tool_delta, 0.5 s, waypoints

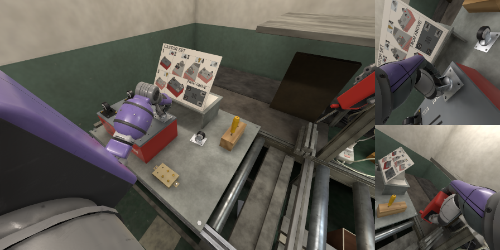R 458 182 319, -2 94 35, -4 -35 94, 35, tips 18 20 125, 23 71 126, 5 70 125, -10 44 56. L -135 457 586, -34 90 28, -66 -1 -75, 25, tips 15 -26 124, 24 -66 125, 7 -66 125, -10 -43 56. Base. Head 37 44. Camera 649, 0 69 72, 100 0 0

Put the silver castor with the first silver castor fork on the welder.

R500500498500500500485t503540485i499478493m500480491r500500500 L503500500498500497485t507463484i497519494m498519491r500500500 B500500500
